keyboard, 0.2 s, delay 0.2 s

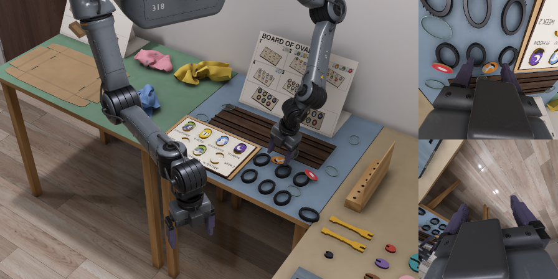R -49 1114 972, 0 100 0, -90 0 -43, 94. L 242 1288 1490, -15 98 10, -72 -18 67, 62. Base. Camera 1361, 0 63 77, 100 0 0

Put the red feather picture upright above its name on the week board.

L> d38 f4 s13 e1 j1
